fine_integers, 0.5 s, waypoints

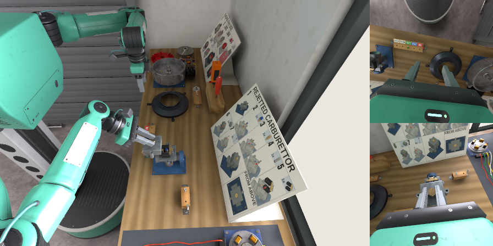R 542 -111 186, 74 7 -67, 9 -100 0, 20. L 466 154 233, 0 0 -100, -9 100 0, 59. Base. Camera 694 -529 764, -4 66 -75, 100 6 0
54207,-11108,18634,-28333,-1351,-12646,2010,46599,15358,23328,-1449,31378,25,5946,0,0,0

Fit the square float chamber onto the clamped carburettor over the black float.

59089,-10875,18100,-28228,-1297,-12796,0,46601,15362,23327,-1452,31369,26,5946,2,-4,-3
